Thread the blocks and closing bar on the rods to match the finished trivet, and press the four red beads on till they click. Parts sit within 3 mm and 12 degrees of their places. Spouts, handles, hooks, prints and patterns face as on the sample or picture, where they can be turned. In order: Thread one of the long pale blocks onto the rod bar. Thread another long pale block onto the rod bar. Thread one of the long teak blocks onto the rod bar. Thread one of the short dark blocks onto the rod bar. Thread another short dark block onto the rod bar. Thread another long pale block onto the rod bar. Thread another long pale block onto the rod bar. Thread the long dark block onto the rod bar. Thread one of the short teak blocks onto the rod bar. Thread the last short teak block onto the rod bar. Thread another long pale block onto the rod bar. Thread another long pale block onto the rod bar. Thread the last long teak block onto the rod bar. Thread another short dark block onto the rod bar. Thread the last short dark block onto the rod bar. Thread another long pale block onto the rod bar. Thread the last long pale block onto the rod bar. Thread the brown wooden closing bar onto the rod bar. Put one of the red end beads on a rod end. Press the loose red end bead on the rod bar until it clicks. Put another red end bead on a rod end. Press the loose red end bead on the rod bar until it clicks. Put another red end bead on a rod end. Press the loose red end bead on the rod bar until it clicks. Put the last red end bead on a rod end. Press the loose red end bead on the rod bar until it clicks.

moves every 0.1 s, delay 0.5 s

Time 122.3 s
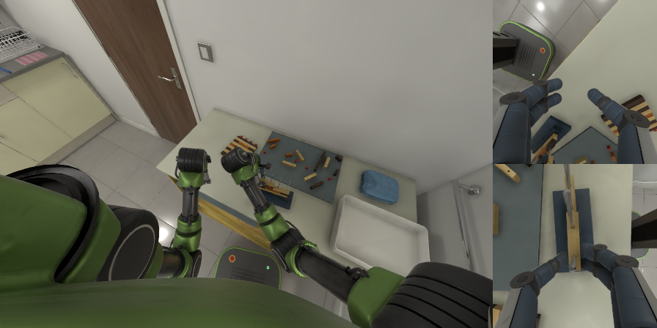C557 R519670340539590484467497406011t500485646i512514647m488513646e537648266 L456661341500600500480500598035t500527646i512475647m488474647e450656254

R501505499501500504500
R500506499
R500507499
R500508499
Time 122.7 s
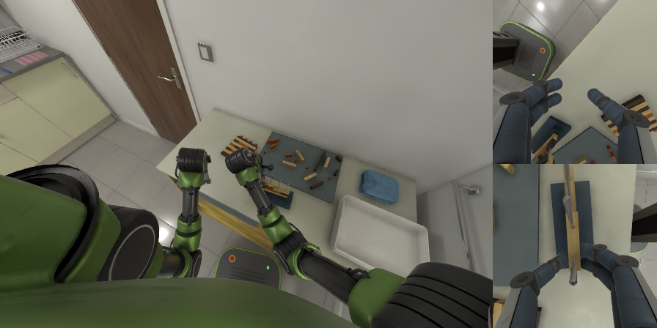C557 R519670340529595487467497406012t500485646i512514646m488513646e541650263 L456661341500600500480500598035t500527646i512475647m488474647e450656254

R501509499
R501509499
R500509499
R500508499
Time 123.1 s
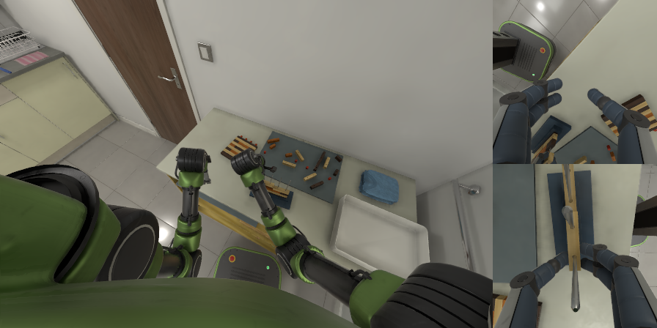C557 R519672340524596488467497406012t500485646i512514646m488513646e542651262 L455661341500600500480500598035t500527646i512475647m488474647e450656254

R500506499
hold
hold
hold
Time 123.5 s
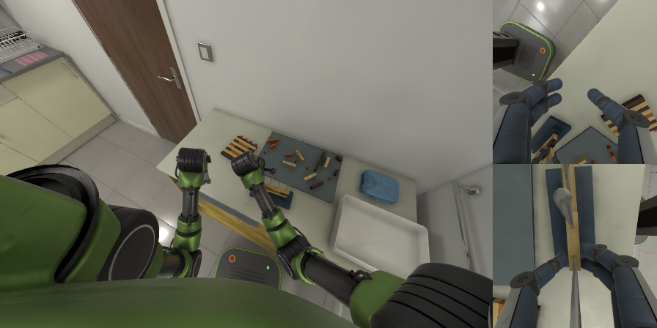C557 R519675340524596488467497406012t500485646i512514646m488513646e542651261 L456661341500600500480500598035t500527646i512475647m488474647e450656254

R500500499
hold
hold
hold
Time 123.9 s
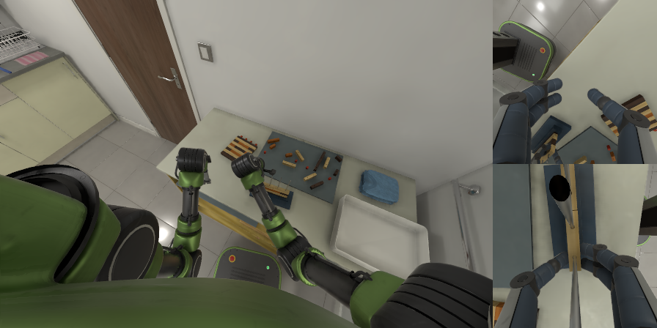C557 R519677340524596489467497406011t500485646i512514646m488513646e543651261 L456661341500600500480500598035t500527646i512475647m488474647e450656254

Ri500497499m500497499
Rt500502500i500499500m500499500
Rt500499500i500501500m500501500
Rt500498500i500502500m500502500
R501499499t500497500i500503500m500503500
R501499499t500496500i500504500m500504500
Rt500490500i500510500m500510500
Ri500508500
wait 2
Ri500501500
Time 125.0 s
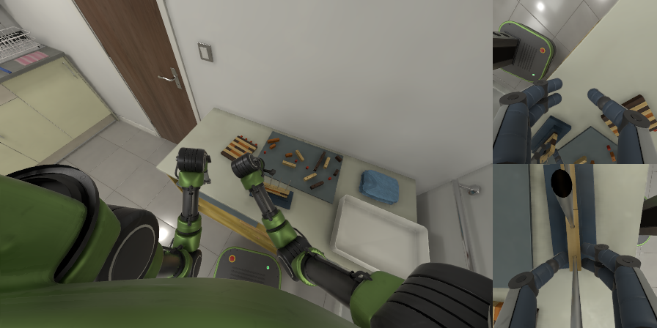C557 R519677340524596488467497406018t500482646i512517647m488516647e543651260 L456661341500600500480500598035t500527646i512475647m488474647e450656254

R500491499
R501480498 L501499499
R511472494500503500500 L509501502500499500500
R526472489499506500500 L521503507
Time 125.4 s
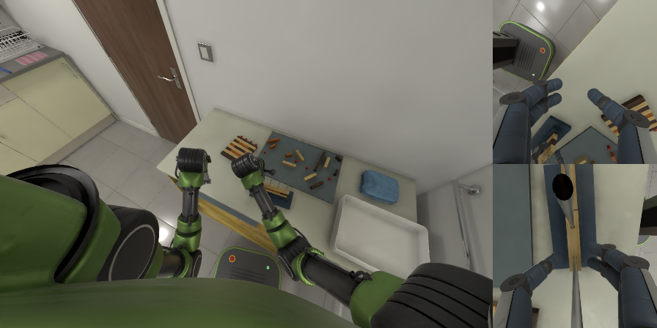C557 R519677340524596488467497406035t500473646i512525647m488525647e543651260 L456661341500600500480500598035t500527646i512475647m488474647e450656254

R544477482499510500500 L538505514499498500500
R559484477499514500500 L552507520499497501500
R568488473500517501500 L562509524499496501500
R572491472500518502500 L567510525499496500500
R572491471501518502500 L568510523499496500500
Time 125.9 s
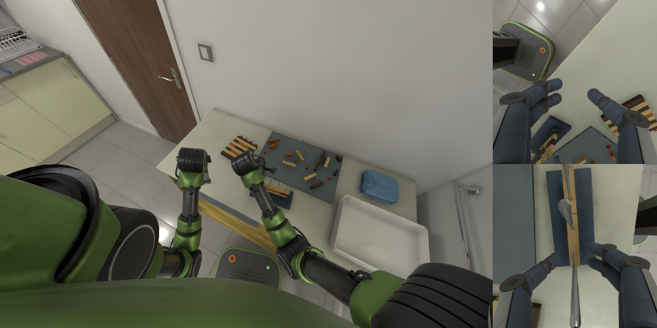C557 R521670339523597488466497406035t500473646i512525647m488525647e543651261 L457661341500600500480500598035t500527646i512475647m488474647e451656256

R572492470502518502500 L568510521499496499500
R571492469503518502500 L569510518500496499500
R570493467503518503500 L570510515500496499500
R569494464504517503500 L571510511500496500500
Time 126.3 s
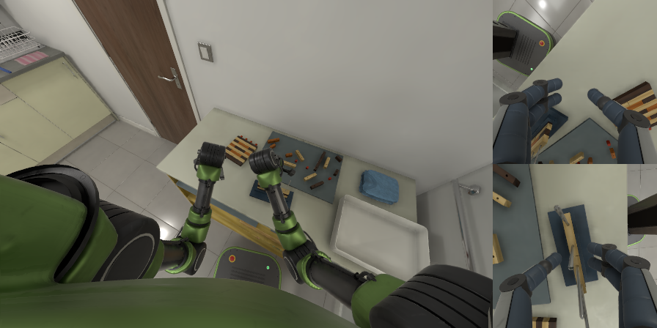C557 R541664332520597484450496413035t500473646i512525647m488525647e551654255 L475664349499600498476501597035t500527646i512475647m488474647e455656267

R567495462505517502500 L571510507500496500500
R566497459506516502500 L570511501501496499500
R565498458506515502500 L570511497501497499500
R564499456506513501500 L570511492501497499500
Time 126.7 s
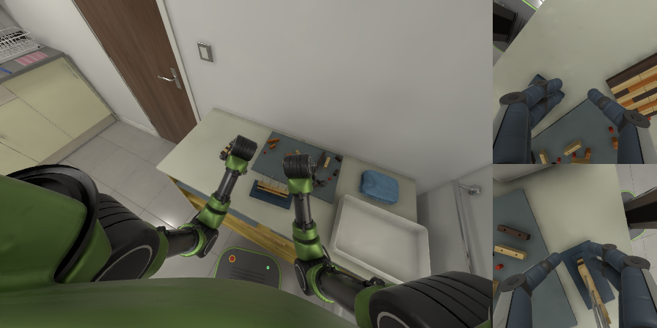C557 R566662322512598483432495426035t500473646i512525647m488525647e557656246 L499668357499600497471503596035t500527646i512475647m488474647e465652279

R563500456506513501500 L570511489501497499500
R562501456506512500500 L569512485501497499500
R560501457507512500500 L568513483501497499500
R551501463506510500500 L567513480501497499500
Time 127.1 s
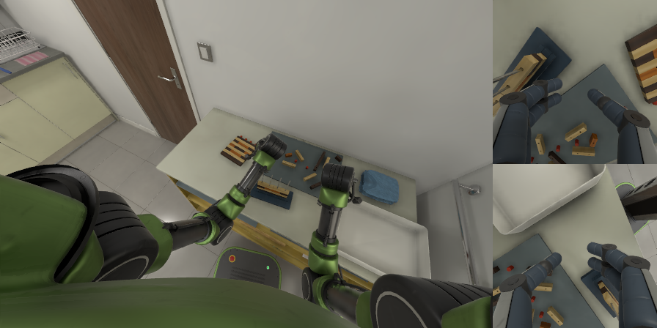C557 R590660309504599487419496442035t500473646i512525647m488525647e559656236 L524672360499600497466503594035t500527646i512475647m488474647e478647286

R540501471504508500500 L566513479501497499500
R524500482502505499500 L565514478501497499500
R511500491501502499500 L563515478501497499500
L553514481501498499500
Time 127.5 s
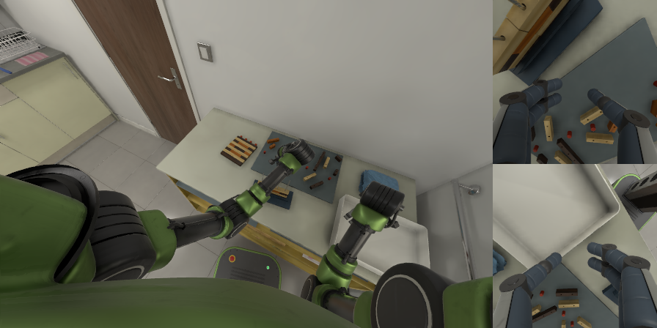C557 R613660294500600495411498455035t500473646i512525647m488525647e556656232 L550677356499600498463502593035t500527646i512475647m488474647e493640289

L539511485501498500500
L522507490
hold
hold
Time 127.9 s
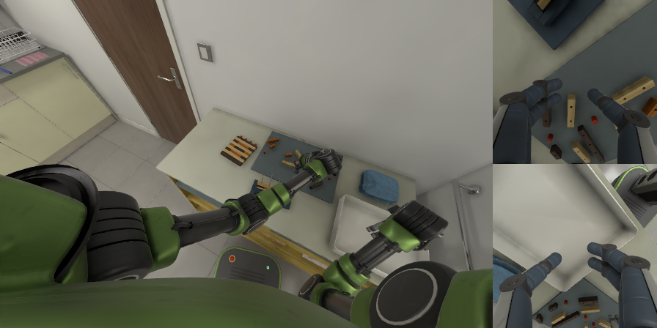C557 R626661285500600500407500463035t500473646i512525647m488525647e556656233 L574682349499600499459501591035t500527646i512475647m488474647e509627290

hold
hold
hold
hold
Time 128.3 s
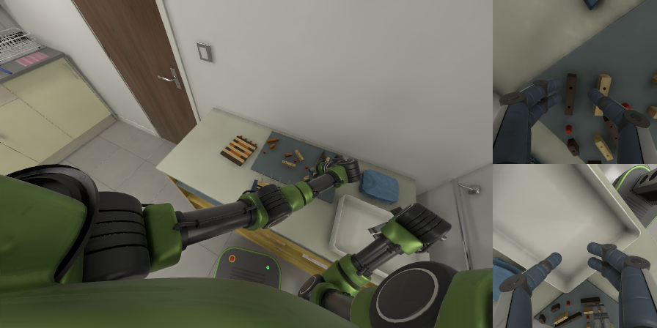C557 R626661285500600500407500463035t500473646i512525647m488525647e556656233 L587686345499600500457500590035t500527646i512475647m488474647e519616291

hold
R498499500 L497498499
hold
hold
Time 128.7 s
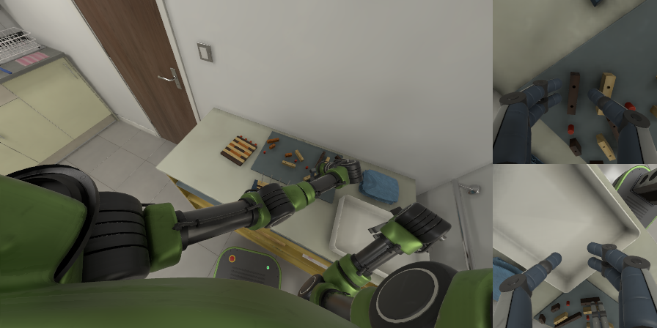C557 R626661285500600500407500463035t500473646i512525647m488525647e556656233 L588686345499600500457500590035t500527646i512475647m488474647e519616291

R498499499
hold
hold
L499506498t500494500i500505500m500505500
L499513498501500499500
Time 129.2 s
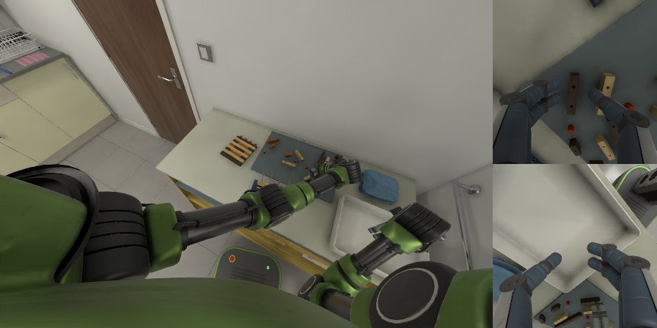C557 R626661285500600500407500463035t500473646i512525647m488525647e556656233 L587686345499600500457500590035t500527646i512475647m488474647e519616291

L499517497t500494500i500505500m500505500
L499515498t500494500i500505500m500505500
L498510498500501499500t500494500i500505500m500505500
L498505499t500494500i500505500m500505500
L498502499t500494500i500505500m500505500
Lt500494500i500505500m500505500
